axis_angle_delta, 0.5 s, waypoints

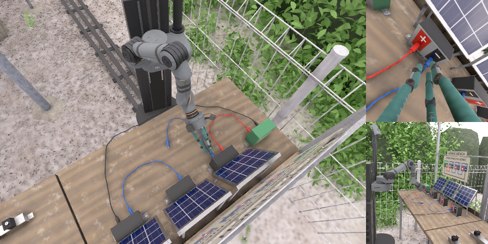R 657 93 63, 74 21 -63, 61 17 77, 27. Base. Camera 964 -211 1093, -43 20 -88, 34 94 4

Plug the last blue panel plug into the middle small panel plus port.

position: -8.1 -7.3 2.5; rotation: -0.07 0.07 -1.00 3.8
base: 0.0 0.0 0.0
